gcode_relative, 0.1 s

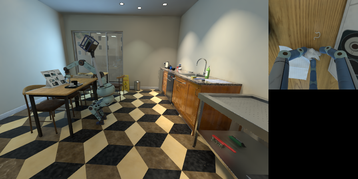R 603 -57 29, 0 -1 -100, 90 -44 0, 40, tips 0 -28 146, 24 14 147, -24 14 147. Base. Camera -691 1984 493, 2 -96 -27, -100 -3 2

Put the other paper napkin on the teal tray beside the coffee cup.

G91 G1 X-0.2 Y-0.8 Z-3.9
